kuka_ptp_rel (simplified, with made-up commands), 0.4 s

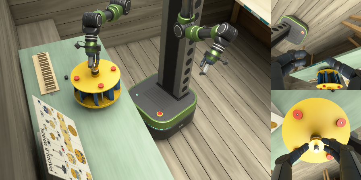R joints -29 38 74 9 -74 168, 652 116 235, 0 0 -100, -74 -67 0, 32, tips 0 -25 144, 12 23 146, -12 25 146. L joints 80 -8 131 43 -102 155, 234 479 202, 18 -30 -94, 87 50 0, 45, tips 0 32 129, 12 -30 130, -12 -31 131. Torso joints 669. Base. Camera 1231 1142 1230, -45 -54 -71, -76 64 -1

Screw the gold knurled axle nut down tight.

R: PTP_REL {A1 1.97, A2 1.48, A3 -2.45, A4 12.81, A5 -4.17, A6 -19.46}
R: SET_thumb({thumb_x 0.0, thumb_y -10.7, thumb_z 2.6})
R: SET_index({index_x 0.0, index_y 7.2, index_z 2.0})
R: SET_middle({middle_x 0.0, middle_y 10.2, middle_z 2.2})
L: GRIP(45.6)
